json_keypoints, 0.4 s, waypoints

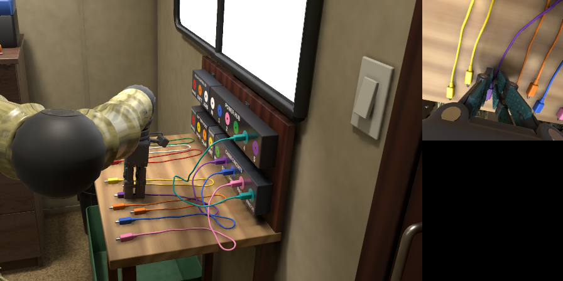R 496 -382 779, -5 3 -100, -44 -90 0, 12. Camera -18 -1250 1366, 60 69 -41, 76 -65 4
{"arm": {"points": [501.7, -384.9, 899.2, 503.2, -367.5, 779.4, 489.1, -396.1, 779.3]}}

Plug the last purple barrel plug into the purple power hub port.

{"arm": {"points": [508.3, -406.8, 1033.4, 511.0, -395.6, 913.6, 497.0, -410.0, 913.6]}}
